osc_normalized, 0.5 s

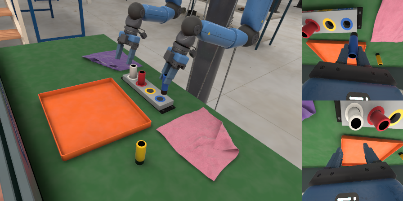R 414 -182 143, 34 3 -94, -10 100 0, 64. L 419 84 159, 32 -12 -94, 39 92 1, 28. Base. Camera 1006 490 569, -63 -50 -60, -68 73 10

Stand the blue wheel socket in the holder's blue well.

[0.000, 0.000, 0.000, 0.000, 0.000, 0.000, -0.36, -0.107, -0.152, -0.119, -0.010, -0.007, -0.088, 0.99, 0.000, 0.000, 0.000]
